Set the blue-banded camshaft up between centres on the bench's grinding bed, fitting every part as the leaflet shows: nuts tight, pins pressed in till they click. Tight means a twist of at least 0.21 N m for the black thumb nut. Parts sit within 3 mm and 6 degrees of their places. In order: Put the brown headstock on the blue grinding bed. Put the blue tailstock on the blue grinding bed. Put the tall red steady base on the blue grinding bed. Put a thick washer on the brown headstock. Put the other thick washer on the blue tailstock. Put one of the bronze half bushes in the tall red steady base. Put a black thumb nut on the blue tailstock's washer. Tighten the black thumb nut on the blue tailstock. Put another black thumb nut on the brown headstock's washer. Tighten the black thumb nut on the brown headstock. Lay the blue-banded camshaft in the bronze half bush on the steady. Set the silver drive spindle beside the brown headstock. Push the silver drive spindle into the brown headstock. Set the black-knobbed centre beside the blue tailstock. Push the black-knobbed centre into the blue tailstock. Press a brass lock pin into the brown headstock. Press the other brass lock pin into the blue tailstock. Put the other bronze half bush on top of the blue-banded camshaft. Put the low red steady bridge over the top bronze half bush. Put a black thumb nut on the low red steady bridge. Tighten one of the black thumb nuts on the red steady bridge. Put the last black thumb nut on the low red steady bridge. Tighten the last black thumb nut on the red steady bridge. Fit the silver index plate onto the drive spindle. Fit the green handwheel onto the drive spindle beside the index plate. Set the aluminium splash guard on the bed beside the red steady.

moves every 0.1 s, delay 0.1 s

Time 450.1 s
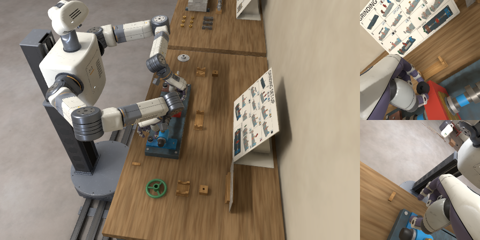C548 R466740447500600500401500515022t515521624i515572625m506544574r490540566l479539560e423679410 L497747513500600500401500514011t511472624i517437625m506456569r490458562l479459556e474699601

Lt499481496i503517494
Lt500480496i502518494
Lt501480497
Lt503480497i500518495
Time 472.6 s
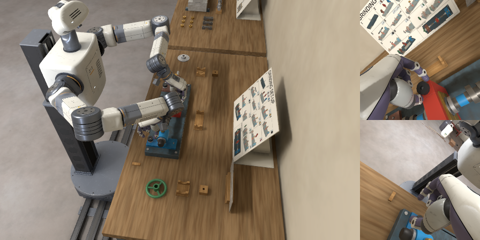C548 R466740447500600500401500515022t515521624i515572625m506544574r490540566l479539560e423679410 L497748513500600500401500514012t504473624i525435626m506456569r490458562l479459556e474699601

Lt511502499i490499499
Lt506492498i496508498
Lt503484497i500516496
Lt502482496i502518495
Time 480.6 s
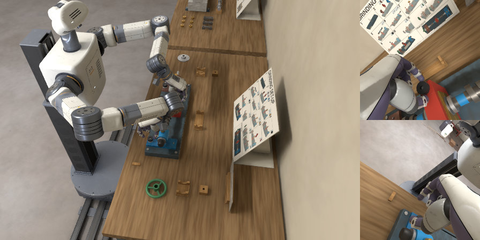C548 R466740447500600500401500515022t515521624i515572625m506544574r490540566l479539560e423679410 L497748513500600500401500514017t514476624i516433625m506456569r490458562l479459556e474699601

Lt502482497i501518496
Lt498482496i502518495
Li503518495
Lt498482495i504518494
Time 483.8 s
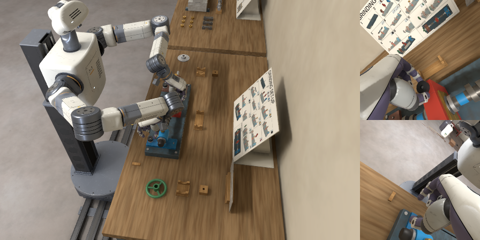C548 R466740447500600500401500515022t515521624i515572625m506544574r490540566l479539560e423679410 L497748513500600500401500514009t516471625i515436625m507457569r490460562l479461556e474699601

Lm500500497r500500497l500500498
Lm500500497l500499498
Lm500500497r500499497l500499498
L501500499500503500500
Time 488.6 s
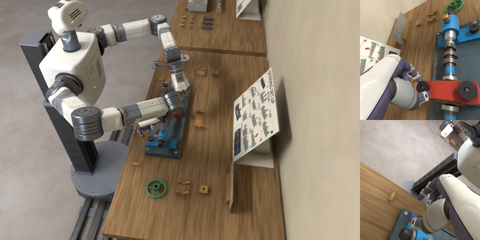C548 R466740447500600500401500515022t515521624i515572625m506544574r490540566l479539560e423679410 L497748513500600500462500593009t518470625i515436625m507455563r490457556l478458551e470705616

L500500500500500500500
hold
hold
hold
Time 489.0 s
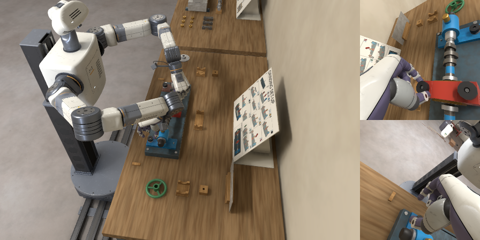C548 R466740447500600500401500515022t515521624i515572625m506544574r490540566l479539560e423679410 L497748513500600500461500592010t518470625i515436625m507455563r490457556l478458551e470705616

Lt494461481i507536481
Lt495481494i503519494
Lt500501500i500499500
Lt500502500i500498500
Lt499504500i500496500
Lt498510499i500492500m500501503r500502502l500501502
Lt497509499i500491500m500502507r500501504l500501503
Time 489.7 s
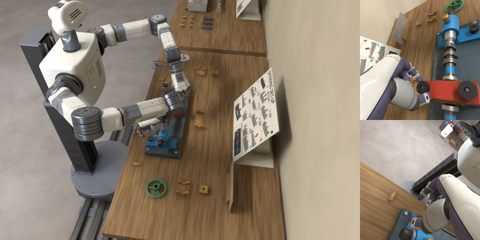C548 R466740447500600500401500515022t515521624i515572625m506544574r490540566l479539560e423679410 L497748513500600500462500592017t518475625i515431625m507455563r490458556l478458551e470705616

Lt498505500i500497500m500502507r500503505l501502505
Lt498500500m499501507r500501506l501501503
Lr500500504l501502504
Lm500499503r500500504
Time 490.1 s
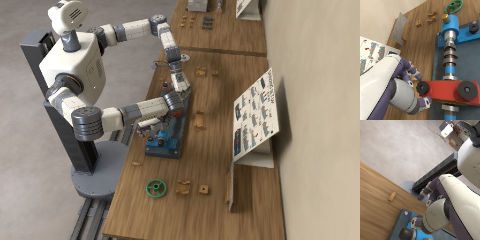C548 R466740447500600500401500515022t515521624i515572625m506544574r490540566l479539560e423679410 L497748513500600500462500593023t515480624i515427625m506457572r490460563l479460556e470705616

L500496500500501500500t500499500r500500502l500501503
L501489499r500500502
L501484499500501500500m500500501
L501485499
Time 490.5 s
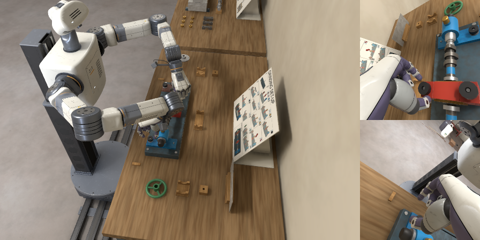C548 R466740447500600500401500515022t515521624i515572625m506544574r490540566l479539560e423679410 L497745513500600500463500593022t515479624i515428625m507456574r490460565l478461559e470703615

L500490500
L500495500
hold
hold
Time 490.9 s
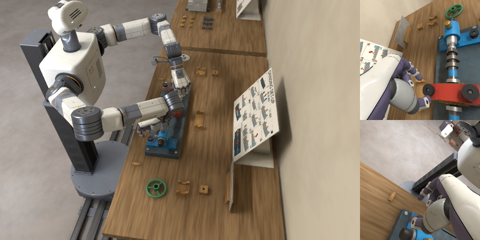C548 R466740447500600500401500515022t515521624i515572625m506544574r490540566l479539560e423679410 L497742513500600500463500593022t515479624i515427625m506457574r490459566l478461559e470702615

Li500499500
Lt500504501i501494501m499500505
Lt500515502i501484502m499494525
Lt500525501i503475501m498470545
Lt500528498i505478499m501446543
Li503487497m502443526
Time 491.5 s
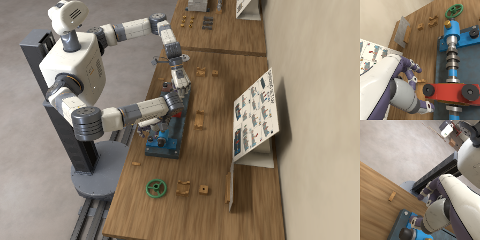C548 R466740447500600500401500515022t515521624i515572625m506544574r490540566l479539560e423679410 L497742513500600500463500593071t515503626i520401626m506431619r490459566l478461559e470702615

Li503493498m500467507
Li503495498m500484500
hold
Lm500496499
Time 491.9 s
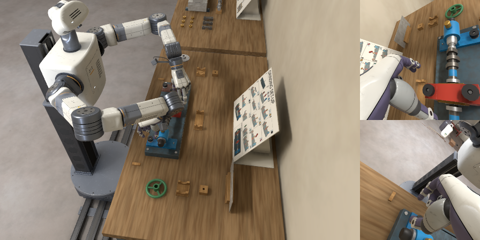C548 R466740447500600500401500515022t515521624i515572625m506544574r490540566l479539560e423679410 L497742513500600500463500593096t515512623i523395624m506394626r490459566l478461559e470702615

hold
L500493501t500484501i500516501m500512500
L500480503
L501472513500498500500t500486500i500514500m500512500
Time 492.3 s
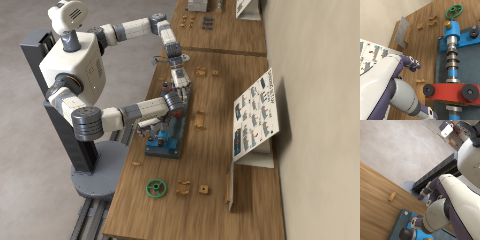C548 R466740447500600500401500515022t515521624i515572625m506544574r490540566l479539560e423679410 L497739513500600500463500593079t515500625i524408625m506403625r490459566l478461559e470701615

L502474531500495500500t500489500i500513500m500512500
L503486547500492500500t500488500i500512500m500512500e481493539
L503501557500491500500t500492500i500506500m500512500
L503512560500490500500t500495500i500504500m500505500
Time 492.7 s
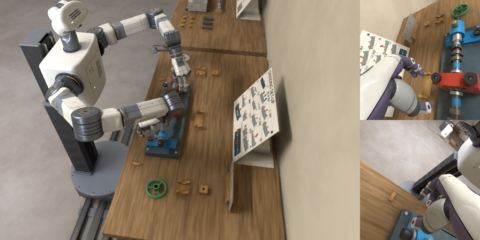C548 R466740447500600500401500515022t515521624i515572625m506544574r490540566l479539560e423679410 L498733529500600500455500589053t515487624i524421625m506417625r490459566l478461559e463699628

L503517561500490500500t500497500m500505500
L503518560500490501500t500497500m500502500
L503518559500491501500t501486498i499508499m500508498r500500498l501499498e464507539
L504518560501490500500t500496499i500502500m500503499r500501500l501500500
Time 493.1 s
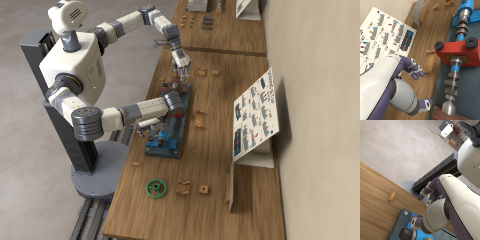C548 R466740447500600500401500515022t515521624i515572625m506544574r490540566l479539560e423679410 L499740552500600499444500583043t515481624i523424625m506422625r490459565l479461559e450703646

L504517561501490500500t500503500i500499500m500501500r500500501
L503517560501490500500t499507501m500498501
L503517560500490500500l500500501
L503518560500490500500
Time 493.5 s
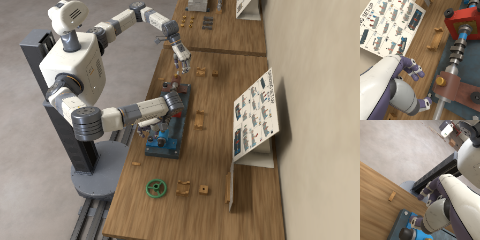C548 R466740447500600500401500515022t515521624i515572625m506544574r490540566l479539560e423679410 L501746576500600500433500574045t515483624i524424625m506423625r490460566l479461559e434706658

L503517560500490500500
L503517560500491500500
L504517560500491500500
L504518560501490500500
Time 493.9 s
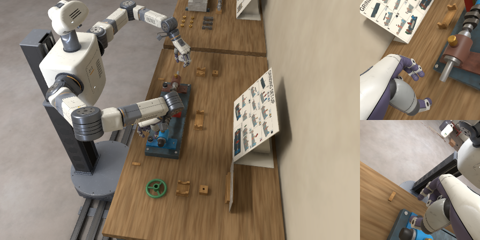C548 R466740447500600500401500515022t515521624i515572625m506544574r490540566l479539560e423679410 L502753599500600499424501565045t515483624i524423625m506423625r490460566l479461560e419708665

L503517559501490500500
L503517560500490500500
L503517560500490500500
L503517560500490500500
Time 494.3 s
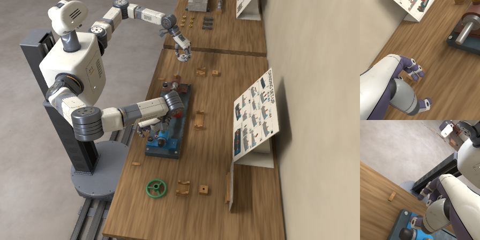C548 R466740447500600500401500515022t515521624i515572625m506544574r490540566l479539560e423679410 L503760623500600500416500554045t515483624i524423625m506423625r490460566l479461560e408708668

L503518560500490500500
L504518559500490500500
L504517555501491500500
L502519543501493500500
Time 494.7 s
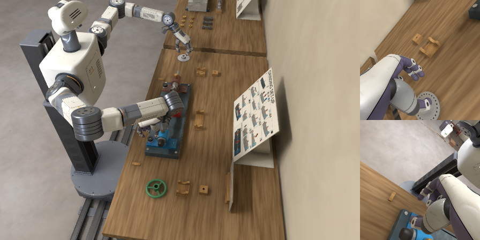C548 R466740447500600500401500515022t515521624i515572625m506544574r490540566l479539560e423679410 L505767646500600500410500543045t515483624i524423625m506423625r490460566l479461560e404707669

L501521526
L500519510500498500500
hold
hold
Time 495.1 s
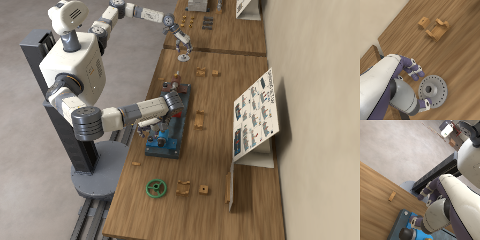C548 R466740447500600500401500515022t515521624i515572625m506544574r490540566l479539560e423679410 L505774653500600500408500539045t515483624i524423625m506423625r490460566l479461560e404707669

L500500499
hold
L500502500
L500509499
L500516499
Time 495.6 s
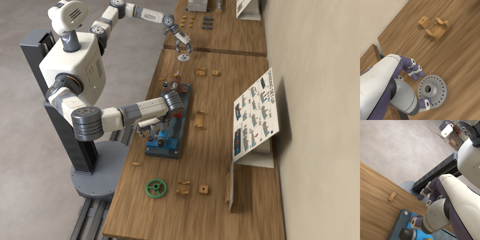C548 R466740447500600500401500515022t515521624i515572625m506544574r490540566l479539560e423679410 L505774652500600500408500539045t515483624i524423625m506423625r490460566l479461560e404707669

L500518499
L500516500
L500510500
hold
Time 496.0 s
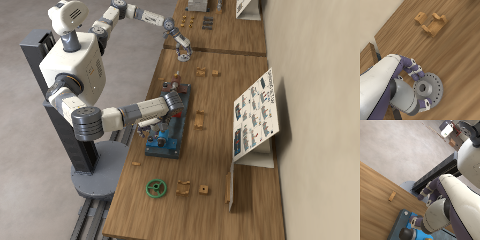C548 R466740447500600500401500515022t515521624i515572625m506544574r490540566l479539560e423679410 L505781652500600500408500539045t515483624i524423625m506423625r490460566l479461560e406708669

L500500500
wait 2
Lt500494500i500504500m500505500
hold
Li500504500
